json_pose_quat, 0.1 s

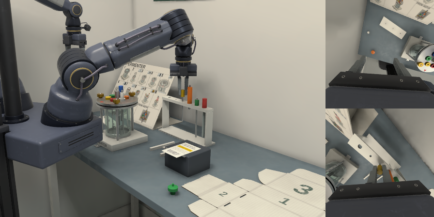R 576 -308 959, 0 0 -100, 48 -88 0, 14. L 462 185 1072, 0 0 -100, -13 -99 0, 82. Base. Camera -710 -932 1290, 84 47 -27, 49 -87 0
{"right": {"position": [0.576, -0.308, 0.959], "rotation": [0.001, 0.969, 0.246, 0.000], "gripper": 0.014}, "left": {"position": [0.462, 0.185, 1.072], "rotation": [0.001, -0.998, 0.066, -0.001], "gripper": 0.082}, "base": [0.000, 0.000, 0.000]}

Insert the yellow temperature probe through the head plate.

{"right": {"position": [0.576, -0.309, 1.010], "rotation": [0.001, 0.969, 0.246, 0.001], "gripper": 0.000}}
